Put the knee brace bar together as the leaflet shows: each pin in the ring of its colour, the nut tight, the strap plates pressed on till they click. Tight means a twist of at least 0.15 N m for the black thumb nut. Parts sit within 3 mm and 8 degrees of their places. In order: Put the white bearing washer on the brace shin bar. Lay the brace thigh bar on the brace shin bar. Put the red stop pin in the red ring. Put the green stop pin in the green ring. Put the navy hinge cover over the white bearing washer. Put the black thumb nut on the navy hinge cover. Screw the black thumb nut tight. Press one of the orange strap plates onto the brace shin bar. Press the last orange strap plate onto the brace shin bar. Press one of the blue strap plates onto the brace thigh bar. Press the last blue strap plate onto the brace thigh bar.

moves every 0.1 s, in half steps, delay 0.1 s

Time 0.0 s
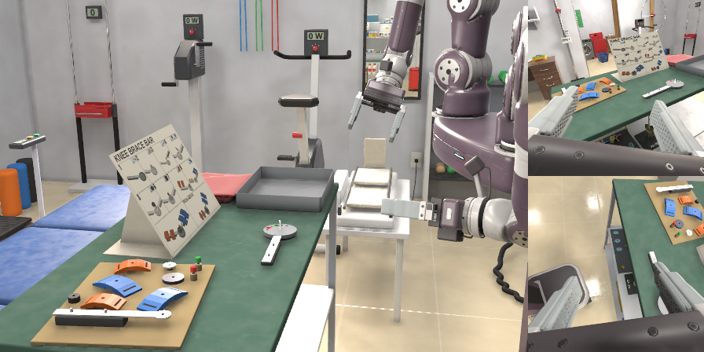C515 R566575624463573442407472524094e603468640 L561588522421507560559529575094e598522461

hold
L500498500 B505500495
B517498482
R496500503 B532496465
B545495451
L486504506 B552494443
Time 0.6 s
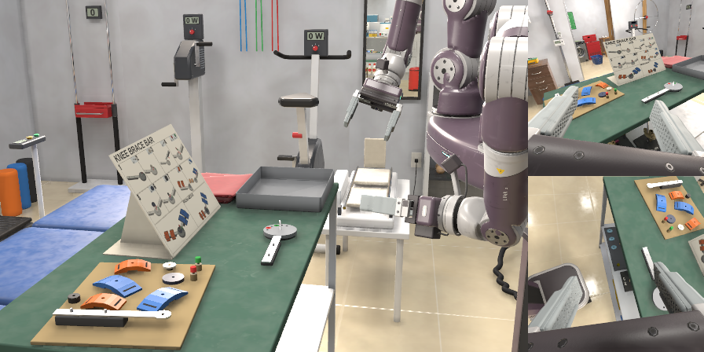C515 R562575629458573445409471531094e599468642 L549588528425506566565529570094e584522463

R492502503 B554493442
B549493447
B539495457
B525497473
B510499489
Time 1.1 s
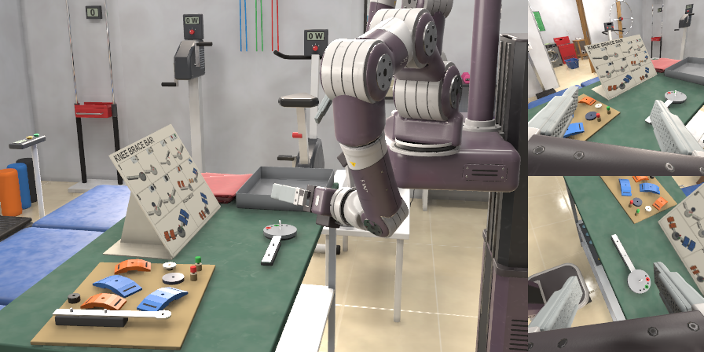C515 R546576646449573454417472548094e587468651 L515589549439507579577529557094e538522479

hold
hold
hold
hold
hold
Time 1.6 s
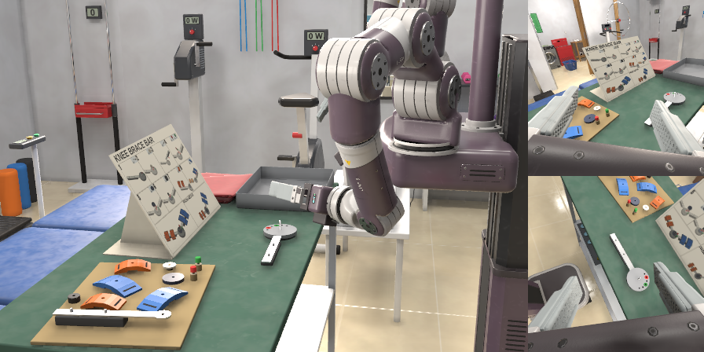C515 R547575646449573454417472548094e586468652 L515588549440507579577529556094e533522481

hold
hold
hold
hold
R503498508498506499500 L495502504496502500500
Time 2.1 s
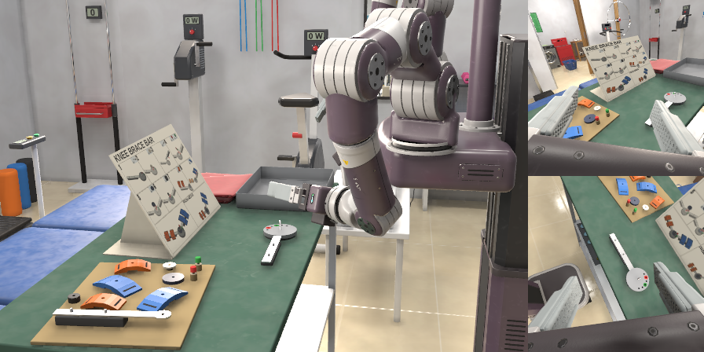C515 R546575647449573454417472548094e586468652 L515588550440507579577529556094e533522481

R504496518499512497500 L491506509490504497500
R508494533497520496500 L483510516479508496500
R512492547496528495500 L476514521473510495500
R514492555497534494500 L472516524470512493500
R514494557495538493500 L470518523466512491500
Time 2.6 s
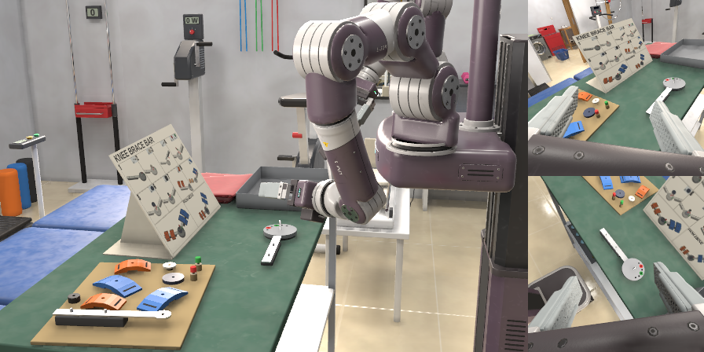C515 R548574654443573462426476563094e588468652 L510591553446522581582535546094e527516488

R514496557494538495500 L467522525463510492500
R515496557494538495500 L463524528465508493500
R515496557494538495500 L458526530464506495500
R515498557494536495500 L450528531463502494462
R516500556494536495500 L444532534463496492500
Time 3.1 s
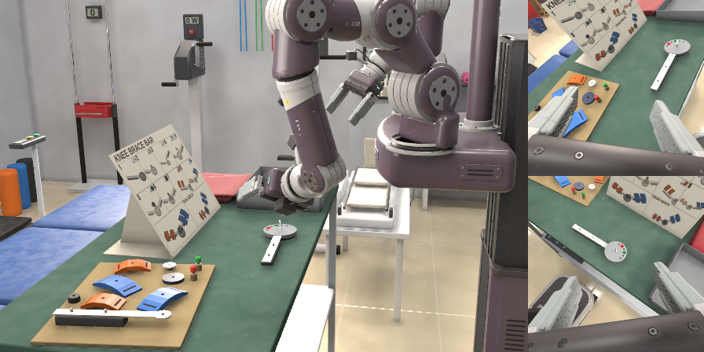C515 R552573670437575479452484586094e592467653 L500599560455551573588541526093e517502510

R516500556493538496500 L440536539465490493500
R516500556495538497500 L434538540468484492500
R518500557495536497500 L431538543472480492500
R519502555492536498500 L431540543477472493500
R517504554492538498500 L431540541481468493500
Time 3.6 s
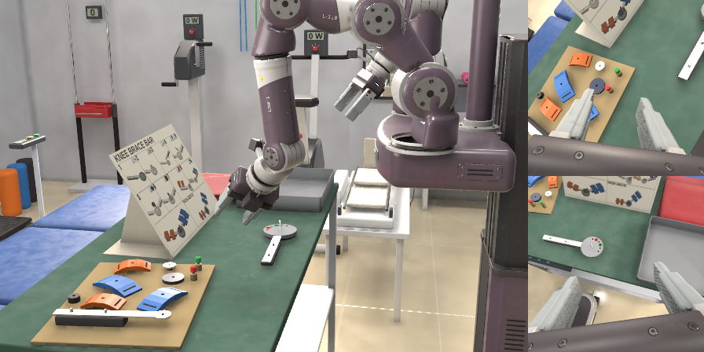C515 R556573685435576496484492598094e595467657 L482610571453573550588541524056e512498539

R517506554494538499500 L438536538490464493500
R516504551493536501500 L442532533497462492500
R515504541495528502500 L449530530502462492500
R513504531497522501500 L450530528505462491500
R510502521498516499500 L454530528509464491500
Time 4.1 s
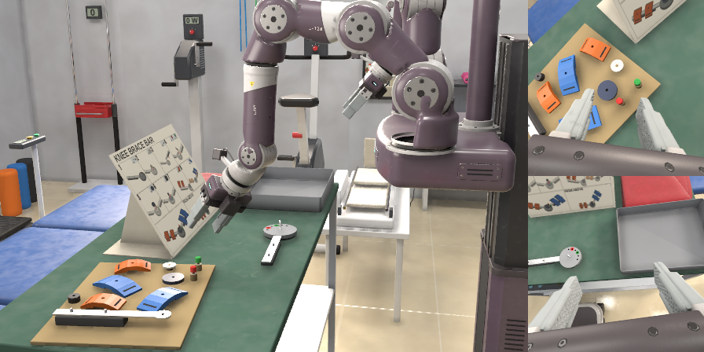C515 R560575699436576510515499599094e597469661 L466619581446579529579536550056e510505558

R505500512498510499500 L457528527511466492500
R504498505500506500500 L459526524513466493500
L459526522515466492500
L461526523519468494500
R501498498 L464524522522470496500
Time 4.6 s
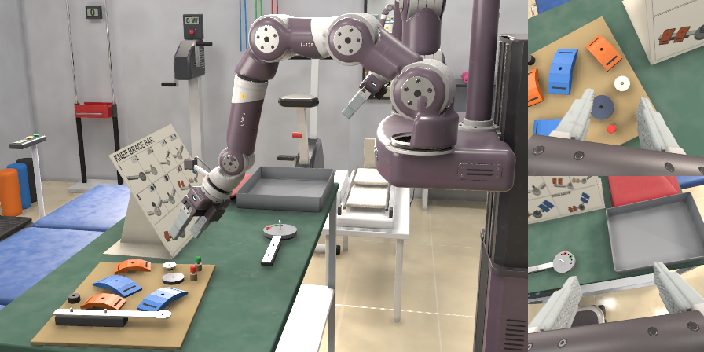C515 R561576702437576514522500598094e597470662 L454627589445581521561522576056e508514566

L468522519524472497500
L470522518524474497500
Re499500502 L475518514519480498500e508542497
L480514508513486500500
L489508503509490500500
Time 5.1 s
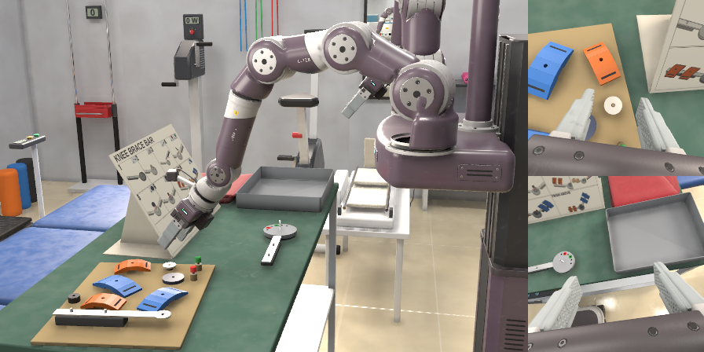C515 R561576702437577514522500598094e597470662 L445633595443579523543505590056e507525568

L492504503507492499500
L495504502507494499500
hold
R502498496
hold
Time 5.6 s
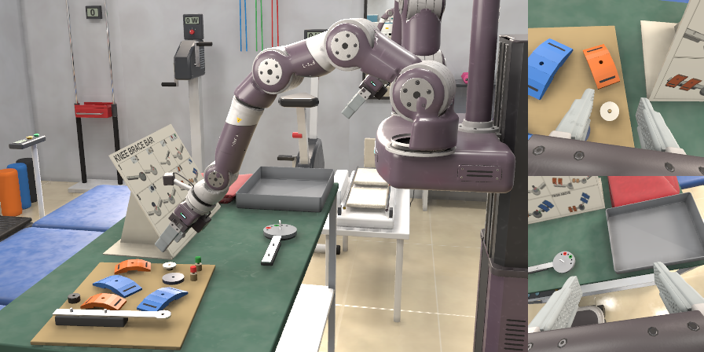C515 R561576702437577514522500598094e597470662 L443635596442578523537501593056e510530568

hold
hold
hold
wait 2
R503496495e499500502 L503496495e535526480
hold
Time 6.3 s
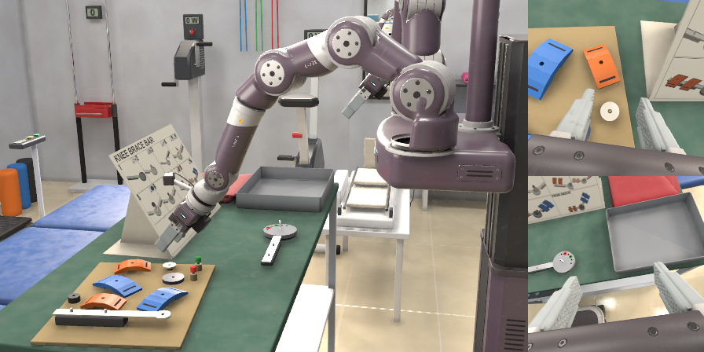C515 R561576702437576514522500598094e597470662 L443635596442578523538501593056e511531567

R505496496
hold
hold
L498514499
L496530498501500498500
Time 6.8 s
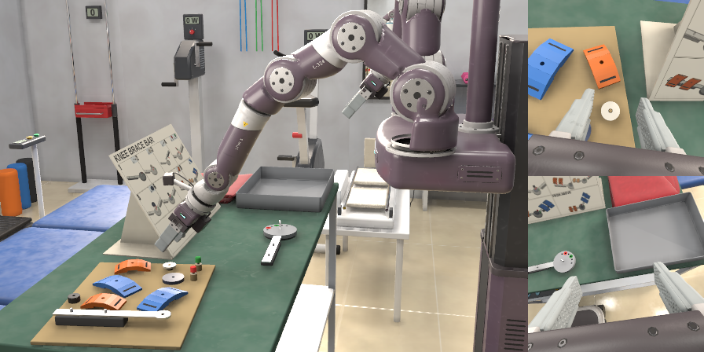C515 R561576702437577514522500598094e597469662 L443635596442578524538500593056e515534565

L496542495499500497500
Re499500502 L496548495e499554497
L497540496
L501526498
L501512498
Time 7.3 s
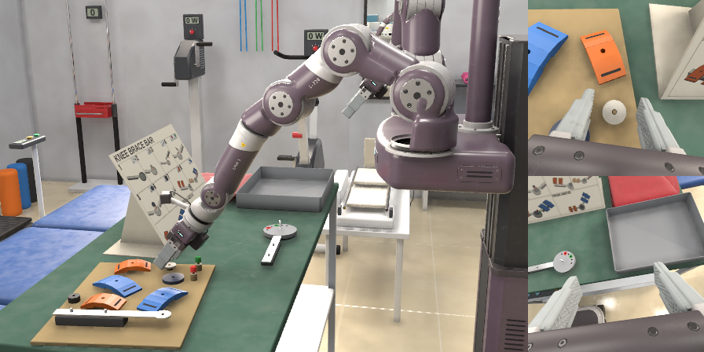C515 R561576702437577514522500598094e597469662 L442646596443579523538500593056e515546564

hold
hold
hold
L503500499501500498467
hold
hold
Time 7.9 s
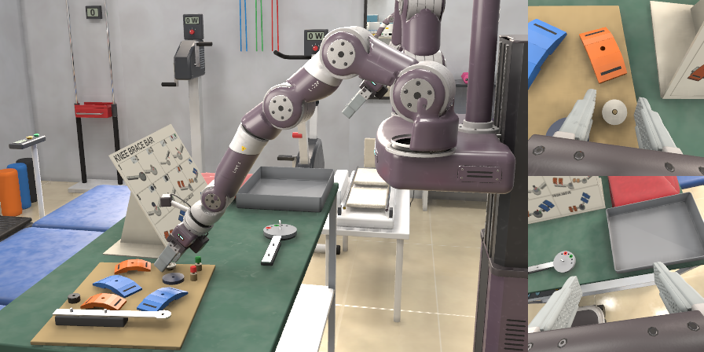C515 R561576702437576514522500598094e597469662 L442647596443579523538500593036e515548564

hold
L502492496
L502482496
L501470498
L501460498e508470497
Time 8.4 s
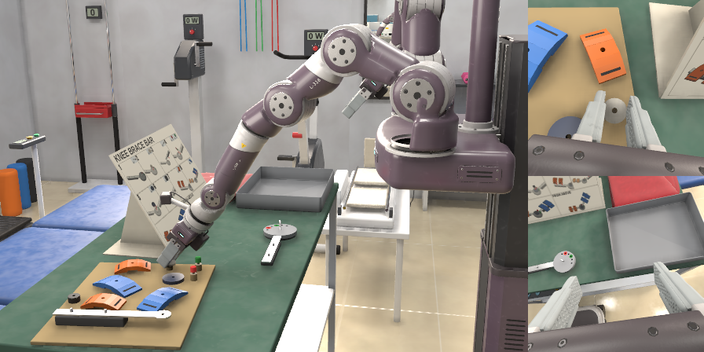C515 R561576702437577514522500598094e597469662 L442645596443579523538500593029e515546564

L501460498e509474496
L499470497e506480497
L501482498e504490497
Le503496499
L501496498
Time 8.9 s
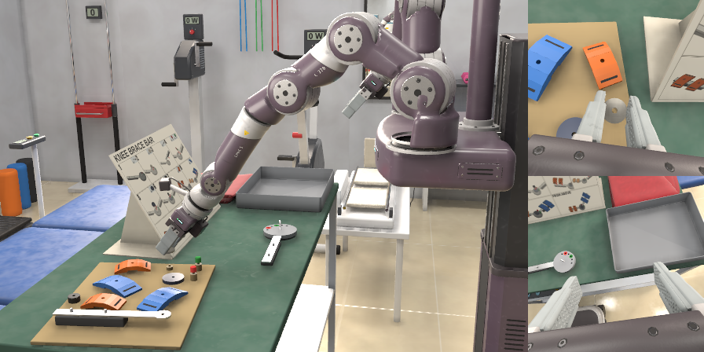C515 R561576702437577514522500598094e597469664 L442637596443579523538500593029e517540563

hold
hold
hold
L512496506
L527494518e511486514
Re498504490 L549490536e522478527
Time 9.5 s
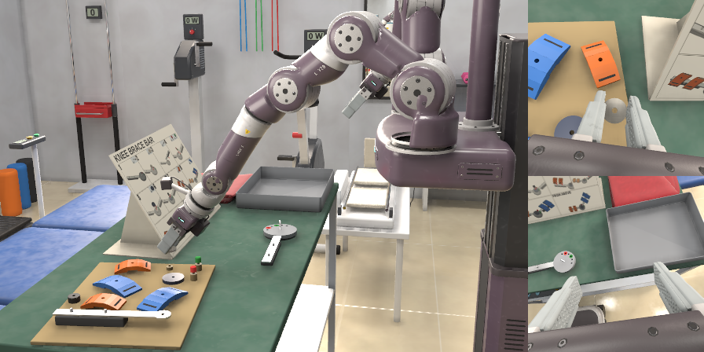C515 R561576702437576514522500598094e597469663 L444637597443579523538500593029e517539564

L569488554
L581488562
L582490567
L584494568
L585496566502500501500
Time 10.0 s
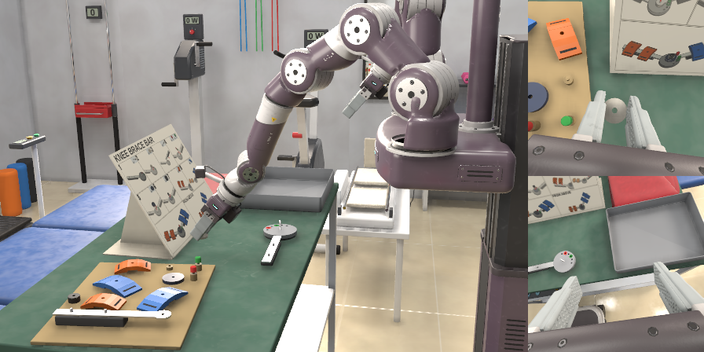C515 R561576702437577514522500598094e597469662 L463635612443579523538500593029e524531575

L585496566
L587498567
L587498567
L585500566
L584502568
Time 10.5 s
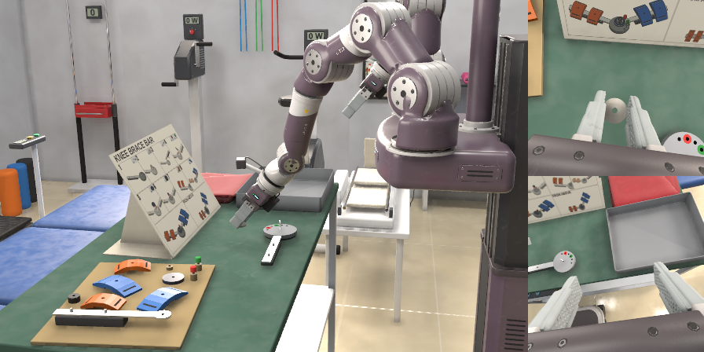C515 R561576702437577514522500598094e597469662 L485634631442578523537500593029e537528589

L585504566
L584506564
L579506561
L565506552
L550506539
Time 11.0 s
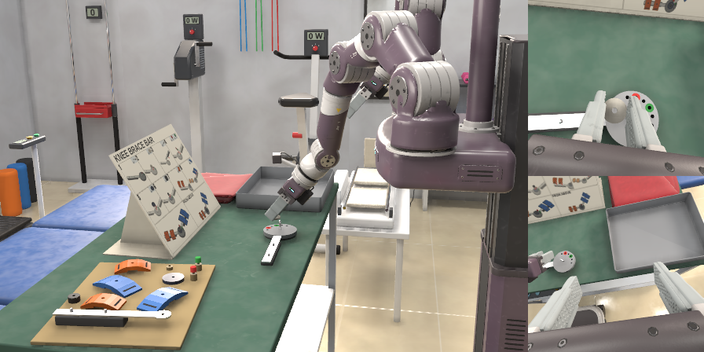C515 R561576702437577514522500598094e597469662 L507636648442578523537501593029e551530602

L535504525
L522502514
L512500506
L505498503
hold
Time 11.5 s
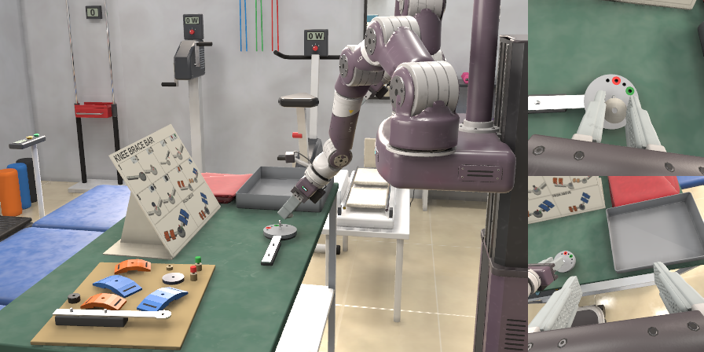C515 R561576702437576514522500598094e597469662 L514637654442578523538500593029e557532606

hold
hold
L488502501
L477506501
L474508502
L481510502500500500500
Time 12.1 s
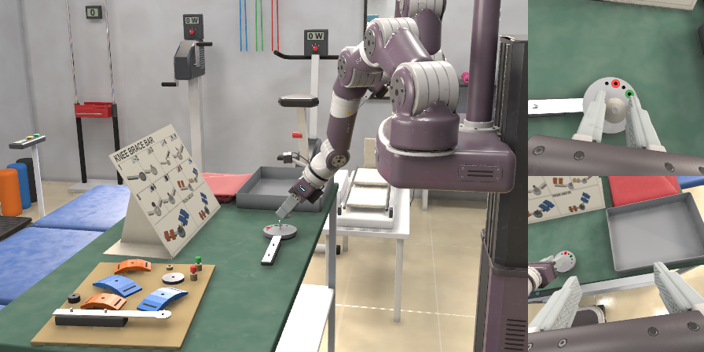C515 R561576702437576514522500598094e597469662 L512638655442578523538500593029e555533606

L491510500
L498508499
L501510498
L501508498
L499504497
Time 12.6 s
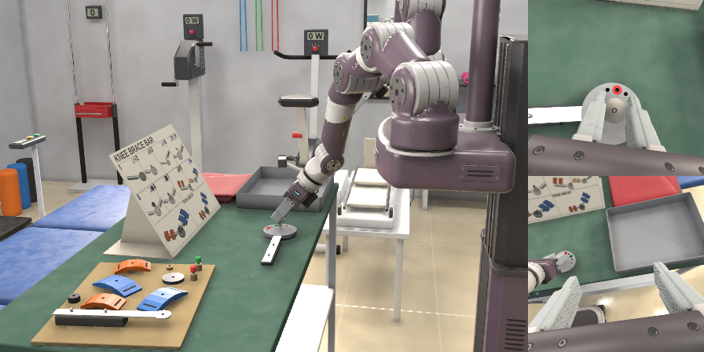C515 R561576702437576514522500598094e597469662 L509641655442578523538501593029e554537607

L499502497
hold
hold
L502508496
L502518496
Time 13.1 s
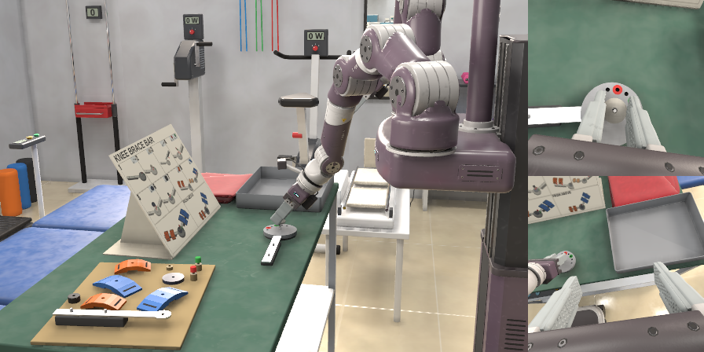C515 R561576702437576514522500598094e597469662 L509642655442578523538500593029e553538607

L501520498
L501516498
L501508498
L501504498500500500514
L501500498500500500512
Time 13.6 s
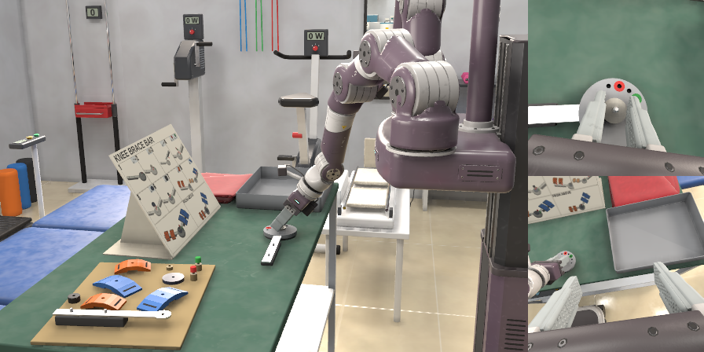C515 R561576702437576514522500598094e597469662 L509646655442578523538500593029e554542607

hold
hold
L501496498
L501486498
L499470497
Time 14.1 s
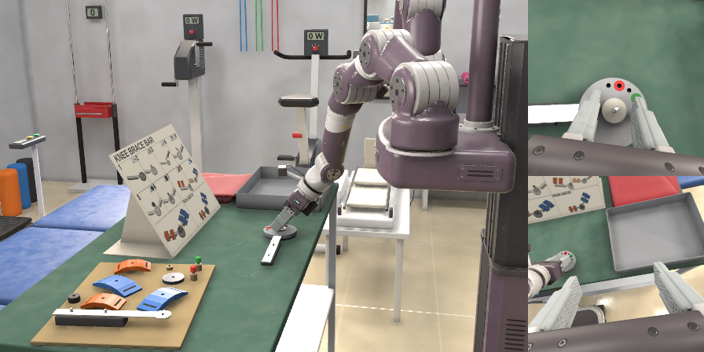C515 R561576702437576514522500598094e597469662 L509646655442578523538501593041e554542607

L497450494
L492438485
L477440457500496500500
L462448426500494500500
L452454410500494500500
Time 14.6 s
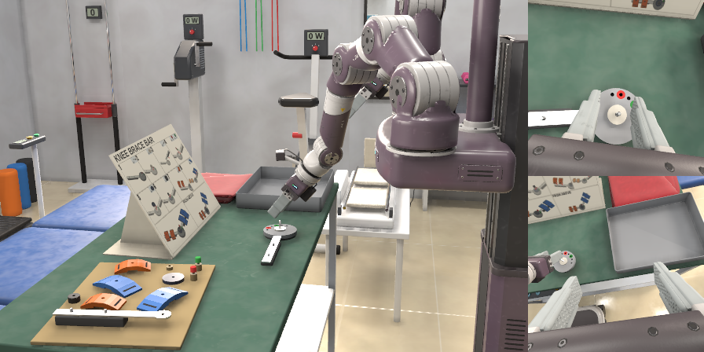C515 R561576702437576514522500598094e597469662 L507634651442578523537500593041e552529604

L449456406498494499505
L450458404498492499500
L450460404497492501500
L449462406499492502500
L450462404500492500500
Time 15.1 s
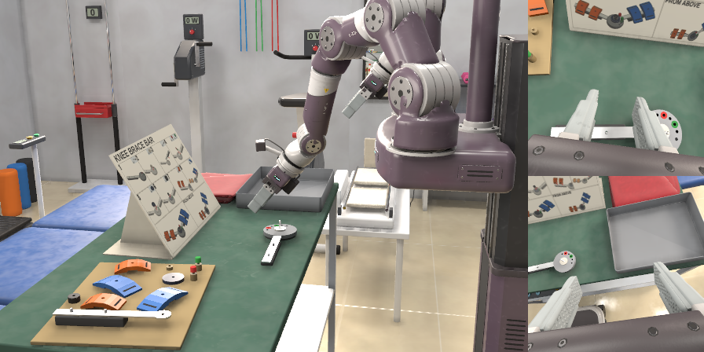C515 R561576702437576514522500598094e597469662 L494622627442579520532500595046e544515589

L450462404498492499500e473460443
Re498500499 L449464402497492501500e475462444
L449464402
L451464403498494499500
L449462404498492499500
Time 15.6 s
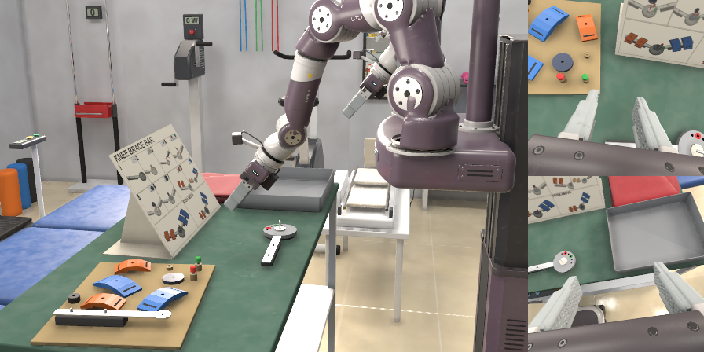C515 R561576702437576514522500598094e597469662 L481613602441579516527500596046e538505572

L449464404499492502500
L451466403499492502500
L452466401498492499500
L450464400498492499500
L449464402499492502500
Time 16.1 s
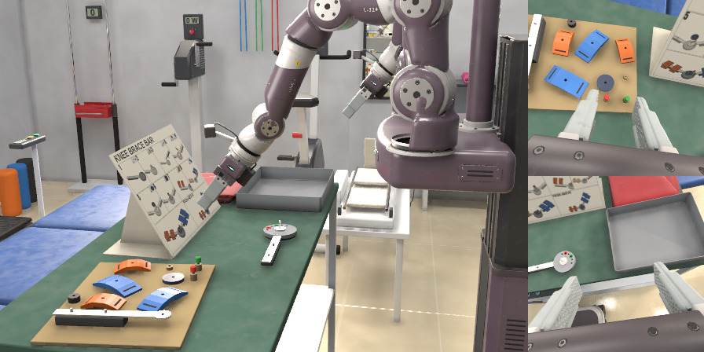C515 R561576702437576514522500598094e597469662 L468604577441579513521500598046e536499555

L449466402499492502500
L450468400498492499500
Re499500502 L451470398498494499500e507516456
L451470398497494501500e492508460
L451470403499492502500
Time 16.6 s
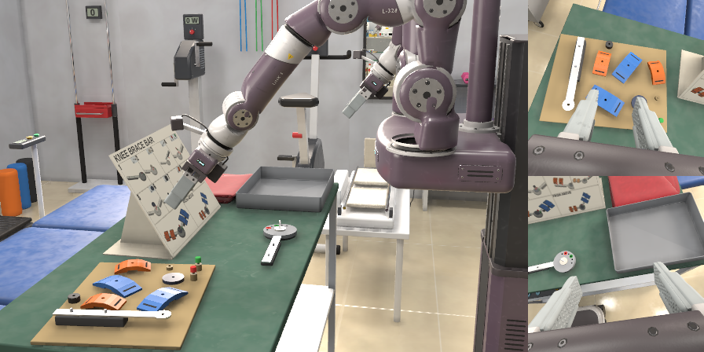C515 R561576702437576514522500598094e597469662 L454595552441580509515500599046e539501541

L453472408500492500500
L460478421498494499500
L470482437497496501500
L480486456499496502500
L488490471
